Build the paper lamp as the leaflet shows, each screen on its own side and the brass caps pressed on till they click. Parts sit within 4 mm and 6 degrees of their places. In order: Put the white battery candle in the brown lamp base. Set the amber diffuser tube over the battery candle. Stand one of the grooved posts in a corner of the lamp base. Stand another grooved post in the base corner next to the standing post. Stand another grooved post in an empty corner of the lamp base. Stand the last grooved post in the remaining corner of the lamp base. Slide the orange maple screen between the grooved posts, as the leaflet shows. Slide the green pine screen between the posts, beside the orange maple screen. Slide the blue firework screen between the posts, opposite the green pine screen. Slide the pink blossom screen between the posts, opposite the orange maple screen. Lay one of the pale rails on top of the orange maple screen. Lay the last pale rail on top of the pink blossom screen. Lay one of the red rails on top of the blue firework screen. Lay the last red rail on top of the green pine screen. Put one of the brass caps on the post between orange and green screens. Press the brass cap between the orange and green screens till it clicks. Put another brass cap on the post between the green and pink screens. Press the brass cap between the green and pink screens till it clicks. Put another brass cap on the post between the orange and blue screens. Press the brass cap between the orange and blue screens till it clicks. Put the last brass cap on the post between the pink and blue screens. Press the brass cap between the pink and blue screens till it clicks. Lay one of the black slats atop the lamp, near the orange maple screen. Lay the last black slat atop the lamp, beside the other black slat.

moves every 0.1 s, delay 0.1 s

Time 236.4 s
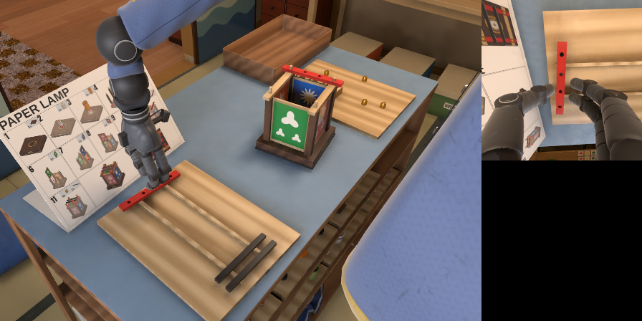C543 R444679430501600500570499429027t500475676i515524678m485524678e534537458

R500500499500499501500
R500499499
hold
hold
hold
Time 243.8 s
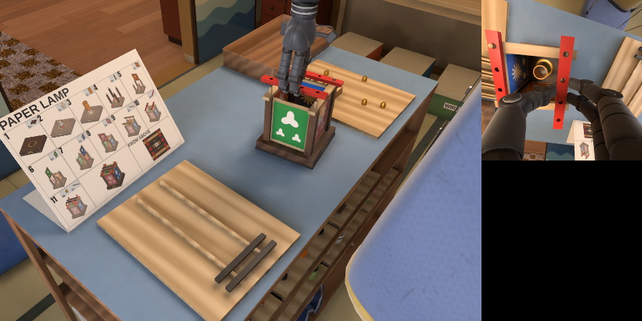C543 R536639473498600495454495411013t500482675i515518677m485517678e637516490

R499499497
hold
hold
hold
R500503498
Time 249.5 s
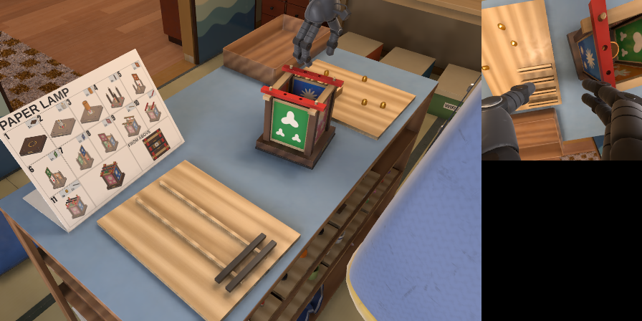C543 R559646526499600497421497439083t500441677i515544675m485548677e652519488

R519520544502510499500t500509500i500489488m500487485
R518521543502509499500t500512493i500490493m500489489
R518522543502509500500t500512488i500490498m500490494
R519523542502509500500t500512485i500494500m500491498
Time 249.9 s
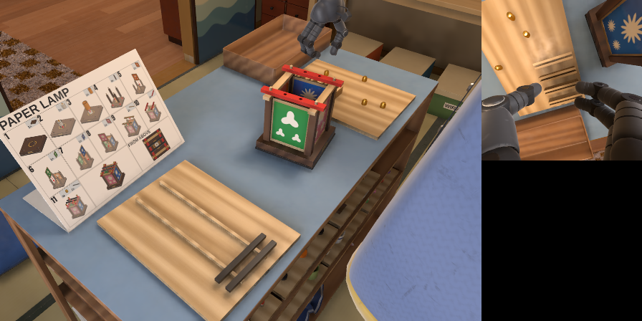C543 R567656546500600498413499451054t500454673i515530660m485532661e649524488

R519525542502510499500t500512488i500495500m500494499
R517527541502510499500t500510493i500496500m500495500e472523502
R516529539502509500500t500508497i500497500m500496500e468524503
R516530537502509500500t500505499
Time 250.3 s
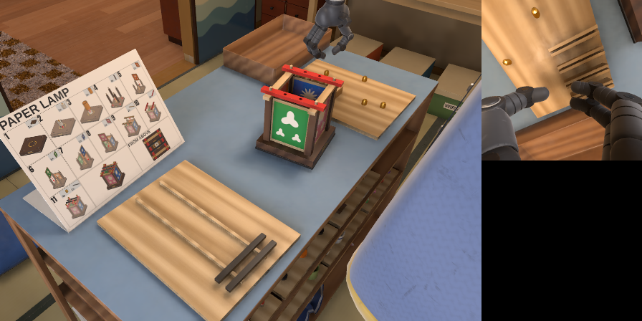C543 R576667564500600498407499464033t500469659i515523660m485524660e641532489

R514532532502509499500t500505500
R512533526502508499500
R507528517502506499500t500505499i500497499m500498499
R503521508502505500500t500501500i500499500m500499500
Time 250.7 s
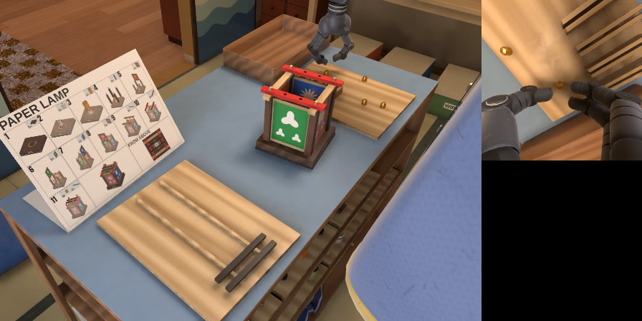C543 R582681578500600499403500476025t500474658i515522660m485522660e627544489

R500510500t500503499i500497499m500497499
R501502498t500501500i500501500m500501500
Rt500501500
Rt500500501
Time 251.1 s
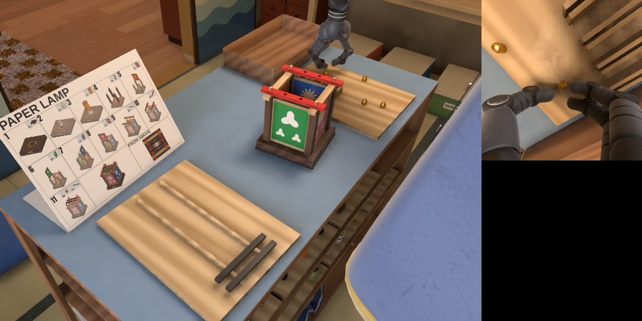C543 R582685580500600500402500479021t500477658i515521660m485521660e623550488

R499499497
hold
R500499497
R500505497501500499500
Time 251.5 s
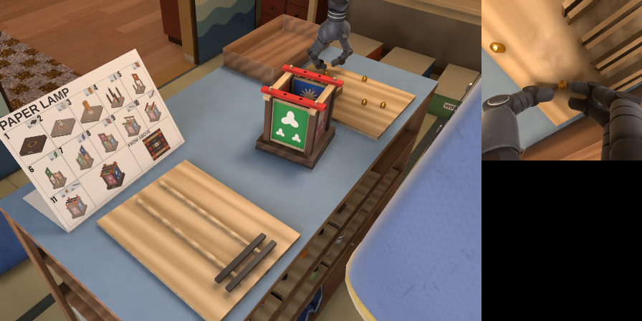C543 R582686580500600500402500479023t500477659i515522660m485522660e623550488

R500512497
R500515497
R500514498
R501513497
